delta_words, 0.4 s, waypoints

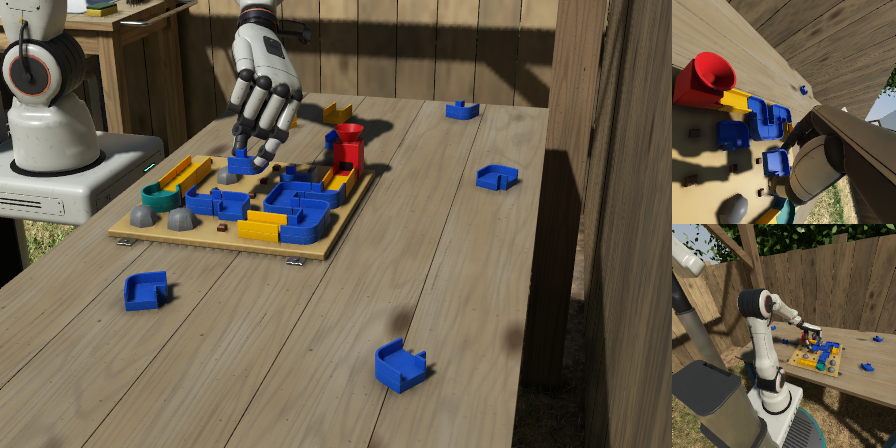R -139 458 1277, -37 90 -23, 52 0 -86, 29, tips 21 32 176, 21 100 178, 9 64 90, -15 60 80, -31 59 72. Base. Camera 545, 0 42 91, 100 1 0

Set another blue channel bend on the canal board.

R left 2 down 9 near 1 tipaway 0 close 15t501512497i501487498m500499500r500500500l501500500 B500500500
